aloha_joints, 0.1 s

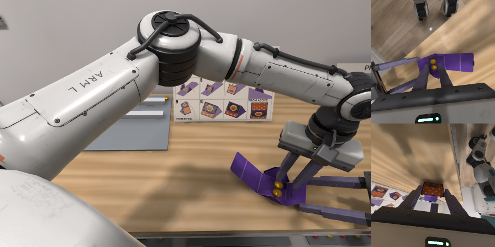R joints 48 47 -54 83 -65 69 105, 491 -129 44, -2 81 -58, -100 -3 0, 75. L joints 101 -4 -107 69 107 -78 71, 475 -68 88, 0 0 -100, -3 100 0, 30. Torso joints 357. Base. Head 31 43. Camera 141 43 501, 63 38 -68, 52 -86 0
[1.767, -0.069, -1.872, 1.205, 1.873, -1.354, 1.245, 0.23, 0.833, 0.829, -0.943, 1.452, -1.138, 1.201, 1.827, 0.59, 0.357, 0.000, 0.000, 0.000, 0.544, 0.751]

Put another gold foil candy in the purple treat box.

[1.774, -0.038, -1.868, 1.235, 1.871, -1.357, 1.244, 0.23, 0.833, 0.828, -0.944, 1.452, -1.140, 1.200, 1.828, 0.55, 0.357, 0.000, 0.000, 0.000, 0.543, 0.751]
